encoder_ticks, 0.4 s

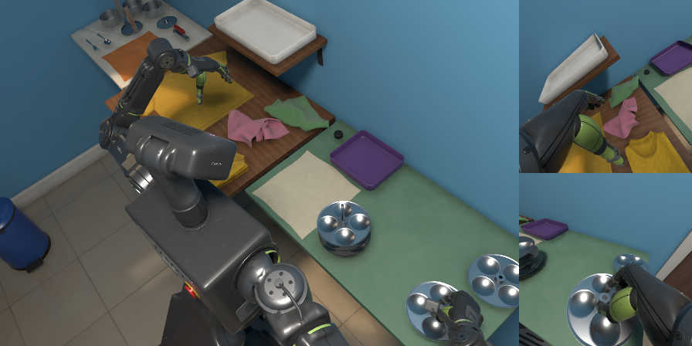R joints 92 105 -122 112 121 -25 -14, 336 -392 86, 0 51 -86, 100 1 0, 7, tips 15 31 124, 16 60 125, 7 45 62, -10 42 56, -22 42 51. L joints 10 72 30 120 76 -99 20, 375 429 319, 0 0 -100, -100 0 0, 96, tips 15 12 123, 21 -106 124, 4 -106 125, -13 -107 122, -28 -104 102. Torso joints 441. Base. Camera -121 -529 1182, 33 55 -77, 72 -67 -18
3099,3241,657,3318,3427,1759,1889,7,15,31,124,16,60,125,7,45,62,-10,42,56,-22,42,51,2156,2864,2388,3408,2917,923,2272,96,15,12,123,21,-106,124,4,-106,125,-13,-107,122,-28,-104,102,441,0,0,2048

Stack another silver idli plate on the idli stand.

3070,3199,808,3428,3318,1661,2052,0,17,45,119,18,45,120,7,45,62,-11,43,56,-22,42,50,2156,2864,2388,3408,2917,923,2271,96,15,12,123,21,-106,124,4,-106,125,-13,-107,122,-28,-104,102,441,0,0,2048
